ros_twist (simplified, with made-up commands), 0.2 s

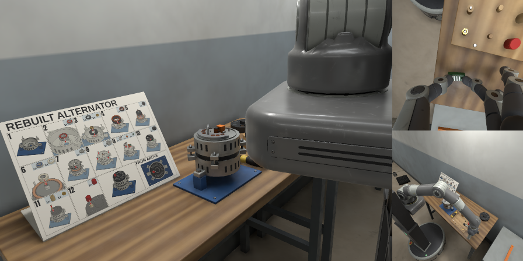R 169 -652 32, 0 1 -100, 100 -9 0, 20, tips 0 -23 176, 30 101 174, 0 20 178, -30 101 174. Base. Camera 21 530 433, 47 -82 -31, -88 -48 -7

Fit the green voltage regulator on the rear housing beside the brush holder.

twist: {linear: {x: 0.017, y: 0.032, z: 0.075}, angular: {x: 0.00, y: 0.00, z: -0.04}}
gripper: {position: 0.005}
thumb: {thumb_x: 0.000, thumb_y: 0.000, thumb_z: 0.000}
index: {index_x: 0.000, index_y: 0.000, index_z: 0.000}
middle: {middle_x: 0.000, middle_y: 0.000, middle_z: 0.000}
ring: {ring_x: 0.000, ring_y: 0.000, ring_z: 0.000}
cmd_vel: {linear: {x: 0.000, y: 0.000}, angular: {z: 0.00}}
